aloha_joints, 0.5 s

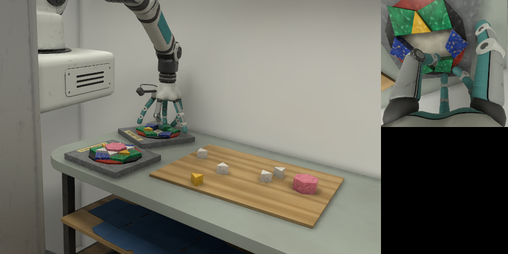R joints -6 78 46 0 56 11, 771 81 41, 0 0 -100, 100 -7 0, 40, tips 0 -27 146, 89 -29 145, 16 22 146, -17 23 147, -95 -31 143. Torso joints 842. Base. Camera -445 -509 416, 89 36 -27, 39 -92 7
[-0.112, 1.360, 0.795, -0.001, 0.983, 0.188, 0.25, 0.000, -0.027, 0.146, 0.089, -0.029, 0.145, 0.016, 0.022, 0.146, -0.017, 0.023, 0.147, -0.095, -0.031, 0.143, 0.842, 0.000, 0.000, 0.000]

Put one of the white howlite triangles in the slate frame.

[-0.111, 1.357, 0.802, -0.001, 0.979, 0.186, 0.27, 0.000, -0.029, 0.146, 0.104, -0.034, 0.136, 0.016, 0.023, 0.147, -0.017, 0.024, 0.147, -0.107, -0.035, 0.134, 0.842, 0.000, 0.000, 0.000]
